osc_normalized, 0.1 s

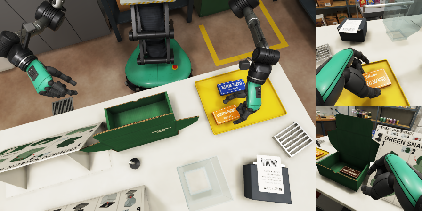R 608 -229 1057, 3 58 -81, 90 34 27, 17, tips 15 24 124, 15 69 125, 7 43 74, -10 40 66, -21 39 59. L 666 327 916, 17 -54 -82, -95 -31 1, 48, tips 15 -3 124, 15 -90 126, 6 -44 74, -10 -40 66, -21 -39 60. Base. Camera 886 104 1635, -33 -7 -94, 1 100 -8

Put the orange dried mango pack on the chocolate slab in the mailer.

[0.000, 0.000, 0.000, 0.000, 0.000, 0.000, 0.64, 0.000, 0.000, 0.000, 0.000, 0.000, 0.000, 0.000, 0.000, 0.000, 0.000, 0.000, 0.000, 0.000, 0.000, 0.000, -0.002, -0.001, -0.014, 0.000, 0.000, 0.000, -0.03, 0.000, 0.008, 0.000, 0.000, -0.006, 0.000, 0.000, 0.000, 0.000, 0.000, 0.000, 0.000, 0.000, 0.000, 0.000, 0.000, 0.000, 0.000]
